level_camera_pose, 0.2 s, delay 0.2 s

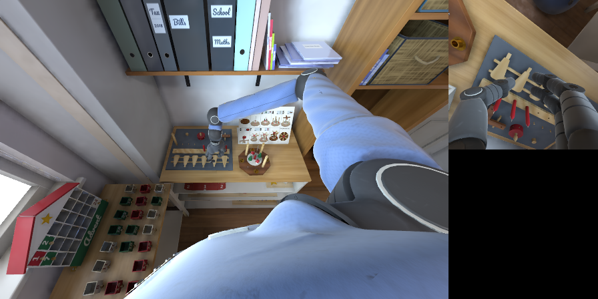R -58 856 570, -3 100 7, -87 0 -49, 31, tips 0 -27 177, 15 26 178, -15 26 178. Base. Head -23 53. Camera 980, 0 80 60, 100 0 0
R486714392497600507413500451031t500500500i500500500m500500500 B500500500 E500500

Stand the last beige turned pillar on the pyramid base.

R460715409499600504442503418030m500500501 E501500
